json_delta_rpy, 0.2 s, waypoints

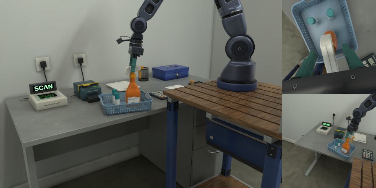R 458 372 213, 7 16 -99, 92 -39 0, 60. Camera -647 1028 464, 80 -52 -29, -54 -84 -1

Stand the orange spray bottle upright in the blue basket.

{"arm": {"position": {"x": -2.9, "y": -3.4, "z": 49.0}, "rotation": {"roll": -0.2, "pitch": 0.0, "yaw": -0.5}, "grip": 0.88}}
